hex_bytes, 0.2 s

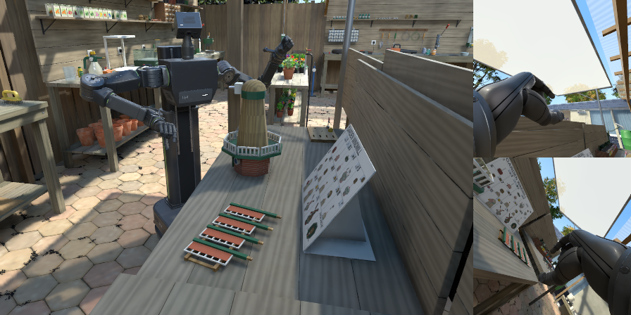R -254 411 1155, 21 66 -72, 57 -68 -46, 28, tips 12 11 104, 13 68 105, 5 36 62, -8 34 55, -18 33 50. L 235 71 1666, -16 6 -99, -51 85 14, 19, tips 12 -18 105, 13 -61 105, 5 -37 62, -8 -34 55, -18 -33 50. Base. Camera 582, 0 38 93, 100 0 0

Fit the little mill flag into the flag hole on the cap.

800800800800800800A658008008008008008008008008008008008008008008006BC8006098EF7FC884C5A800800800800800800800800800800800800800800800800800800
